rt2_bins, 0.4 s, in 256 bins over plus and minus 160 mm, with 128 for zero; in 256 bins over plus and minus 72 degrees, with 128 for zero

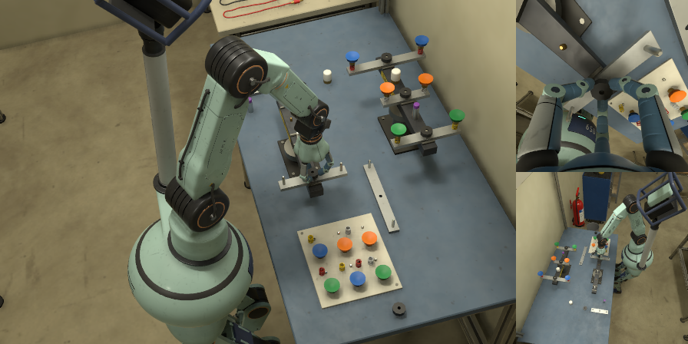R 304 148 121, 0 0 -100, 28 -96 0, 25, tips 0 -21 146, 18 10 146, -18 11 146. Base. Camera 23 -990 1597, 7 62 -78, 97 -23 -9

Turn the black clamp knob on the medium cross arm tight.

0 128 128 128 128 129 43 236 128 128 128 128 128 128 128 128 128 128 128 128
